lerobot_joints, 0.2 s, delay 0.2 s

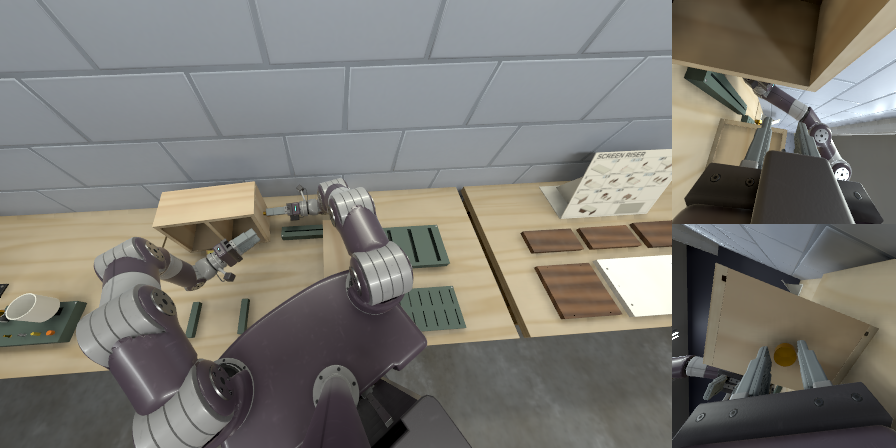R joints 15 91 25 42 -80 -86 -100, 565 -100 897, 44 90 1, 46 -22 -86, 38. L joints 5 70 28 76 -88 -90 97, 453 1 972, 13 -99 0, 1 1 100, 34. Torso joints 818. Base. Head -34 60. Camera -1 -38 1676, 41 -28 -87, -57 -82 0
{"right_j1.pos": 15.3, "right_j2.pos": 91.3, "right_j3.pos": 24.8, "right_j4.pos": 42.1, "right_j5.pos": -79.7, "right_j6.pos": -86.3, "right_j7.pos": -99.7, "right_grip.pos": 41, "left_j1.pos": 5.3, "left_j2.pos": 70.2, "left_j3.pos": 28.0, "left_j4.pos": 75.9, "left_j5.pos": -88.0, "left_j6.pos": -90.0, "left_j7.pos": 96.6, "left_grip.pos": 36, "t1.pos": 817.5, "forward.pos": 0.0, "left.pos": 0.0, "turn_left.pos": 0.0, "pan.pos": -34.4, "tilt.pos": 60.1}

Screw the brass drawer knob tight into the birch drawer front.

{"right_j1.pos": 15.3, "right_j2.pos": 88.3, "right_j3.pos": 33.7, "right_j4.pos": 33.6, "right_j5.pos": -80.2, "right_j6.pos": -85.8, "right_j7.pos": -152.4, "right_grip.pos": 36, "left_j1.pos": 5.3, "left_j2.pos": 70.2, "left_j3.pos": 28.0, "left_j4.pos": 75.9, "left_j5.pos": -88.0, "left_j6.pos": -90.1, "left_j7.pos": 96.6, "left_grip.pos": 36, "t1.pos": 817.7, "forward.pos": 0.0, "left.pos": 0.0, "turn_left.pos": 0.0, "pan.pos": -34.4, "tilt.pos": 60.1}
